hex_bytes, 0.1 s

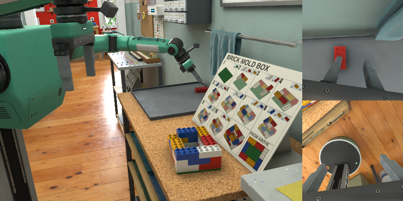R -166 145 586, 0 100 0, -18 0 -98, 110. L 228 364 1337, 58 81 2, 2 1 -100, 44. Base. Camera 451, -2 33 94, 100 5 0

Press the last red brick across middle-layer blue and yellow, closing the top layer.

8008008008008008000008217A487A8577FD785989800800800
